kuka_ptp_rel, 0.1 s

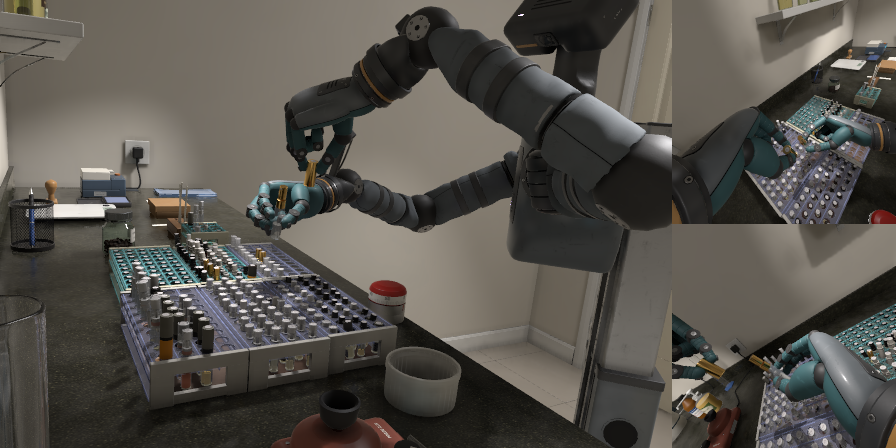R joints 58 2 -62 83 -121 28 -111, 446 264 173, -29 91 -28, 94 33 10, 8, tips 15 33 124, 24 56 126, 6 57 124, -10 43 56, -22 42 51. L joints 75 101 -41 122 99 -67 49, 386 306 263, 23 -40 -89, -96 -26 -13, 3, tips 16 -32 124, 16 -55 126, 7 -45 62, -11 -43 56, -22 -42 51. Torso joints 731. Camera 153 969 332, 27 -94 -20, -95 -29 8

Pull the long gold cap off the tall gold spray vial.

R: PTP_REL {A1 0.04, A2 0.05, A3 0.04, A4 0.08, A5 0.01, A6 0.06, A7 0.05}
R: GRIP(0.0)
R: SET_thumb({thumb_x 0.0, thumb_y -2.2, thumb_z 0.0})
R: SET_middle({middle_x 0.2, middle_y 1.0, middle_z 0.0})
L: PTP_REL {A1 2.05, A2 5.25, A3 -2.72, A4 0.61, A5 5.76, A6 0.73, A7 -7.56}
L: GRIP(0.0)
L: SET_thumb({thumb_x -0.7, thumb_y 1.2, thumb_z 1.1})
L: SET_index({index_x -1.0, index_y -1.0, index_z 1.0})
